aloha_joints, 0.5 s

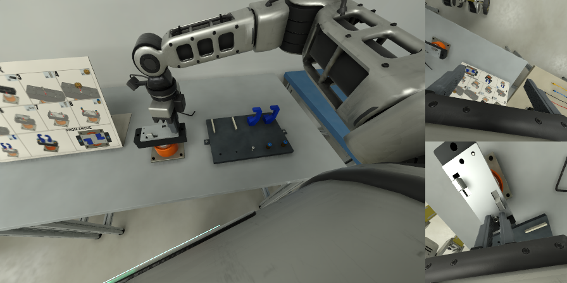R joints 97 20 -102 96 96 -80 -167, 429 -36 122, 0 0 -100, 88 -47 0, 14. L joints 2 142 16 78 141 -111 5, 325 393 495, 0 0 -100, 0 100 0, 110. Torso joints 456. Base. Head -23 54. Camera 107 -28 459, 54 -23 -81, -39 -92 0
[0.036, 2.470, 0.273, 1.369, 2.461, -1.934, 0.086, 1.00, 1.694, 0.343, -1.784, 1.670, 1.668, -1.390, -2.917, 0.12, 0.456, 0.000, 0.000, 0.000, -0.401, 0.950]

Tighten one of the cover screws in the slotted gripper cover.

[0.037, 2.469, 0.272, 1.372, 2.460, -1.931, 0.088, 1.00, 1.695, 0.342, -1.788, 1.670, 1.669, -1.387, -2.785, 0.00, 0.457, 0.000, 0.000, 0.000, -0.398, 0.948]
